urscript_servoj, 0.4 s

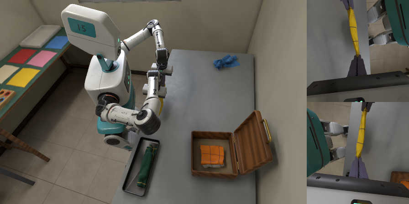R joints 118 37 -102 129 116 -79 15, 286 -107 156, -9 3 -100, 95 -30 -10, 2. L joints 105 26 -91 113 110 -91 -20, 339 64 156, -9 2 -100, -95 30 9, 2. Torso joints 311. Base. Camera 380 -800 1052, -9 63 -77, 99 -3 -15
servoj([2.0607, 0.6452, -1.7731, 2.2539, 2.0321, -1.3811, 0.2590]) # right
rq_move(251) # right
servoj([1.8390, 0.4474, -1.5953, 1.9757, 1.9166, -1.5861, -0.3488]) # left
rq_move(251) # left
set_torso([0.311])
set_base([0.000, 0.000, 0.0000])

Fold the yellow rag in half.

servoj([2.0299, 0.7421, -1.7968, 2.3322, 2.0169, -1.3814, 0.2319]) # right
rq_move(255) # right
servoj([1.8050, 0.3587, -1.6070, 1.9558, 1.9252, -1.5677, -0.2874]) # left
rq_move(255) # left
set_base([0.000, 0.000, 0.0001])
